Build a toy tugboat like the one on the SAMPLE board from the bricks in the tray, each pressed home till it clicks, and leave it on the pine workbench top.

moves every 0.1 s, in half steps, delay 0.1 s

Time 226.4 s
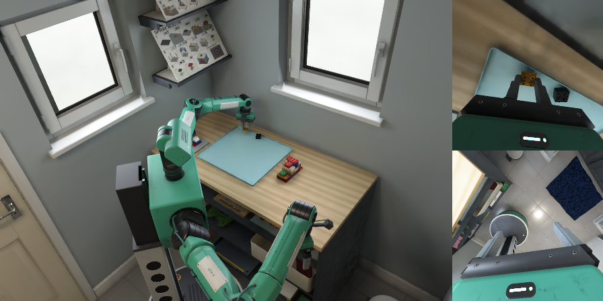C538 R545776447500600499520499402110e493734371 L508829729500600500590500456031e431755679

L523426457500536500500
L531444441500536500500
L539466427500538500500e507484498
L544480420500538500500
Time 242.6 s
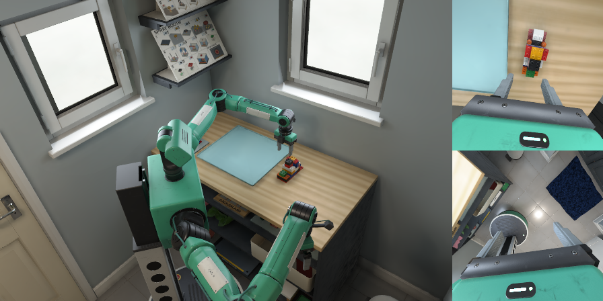C538 R545776446500600500520500402110e493734371 L550797623500600500572500430080e464736667

L389476505e413506538
L389480503e415510533
L398484504e419512528
L419486502
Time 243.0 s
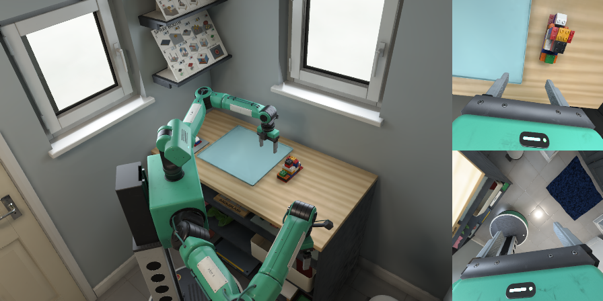C538 R545776447500600499520499402110e493734371 L525792624501600500572500430080e446737674

L445490500
L473496499
hold
hold
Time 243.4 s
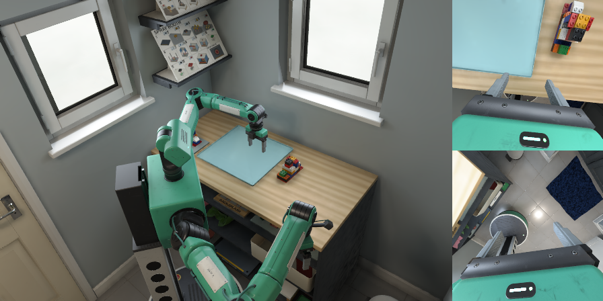C538 R545776447500600499520499402110e493734371 L518791624500600500572500430080e440739676

hold
hold
hold
hold
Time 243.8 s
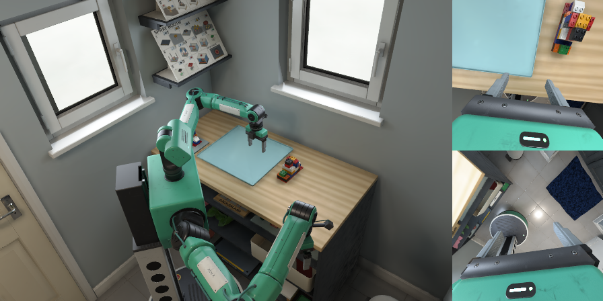C538 R545776447500600499520499402110e493734371 L518791624500600500572500430080e440739676

hold
hold
hold
hold
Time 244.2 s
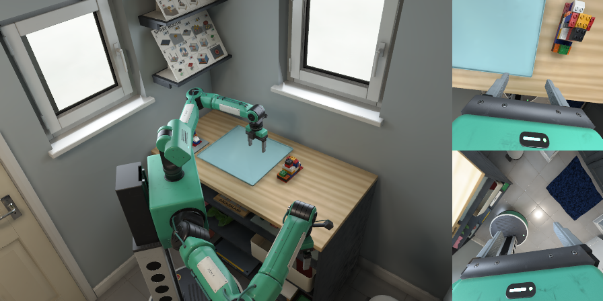C538 R545776447500600499520499402110e493734371 L518791624500600500572500430080e440739676

done
